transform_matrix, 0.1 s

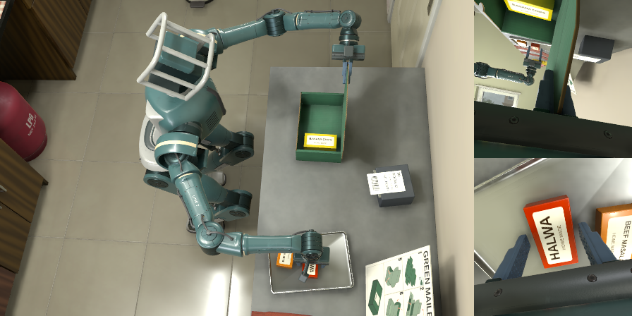R 487 -511 848, -1 -1 -100, -100 3 1, 67. L 591 100 1004, -4 -88 -47, 100 -4 -1, 2. Base. Camera 496 -976 2591, -15 43 -89, 99 9 -12
right matrix: -0.025 -1.000 -0.009 0.487 -1.000 0.026 -0.007 -0.511 0.008 0.009 -1.000 0.848; gripper: 0.067
left matrix: 0.012 0.999 -0.036 0.591 0.472 -0.037 -0.881 0.100 -0.882 -0.006 -0.472 1.004; gripper: 0.002
base: 0.000 0.000 0.000

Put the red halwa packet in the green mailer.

right matrix: -0.025 -1.000 -0.009 0.487 -1.000 0.025 -0.007 -0.511 0.007 0.009 -1.000 0.848; gripper: 0.064
left matrix: 0.012 0.999 -0.036 0.591 0.471 -0.037 -0.881 0.100 -0.882 -0.006 -0.472 1.004; gripper: 0.000
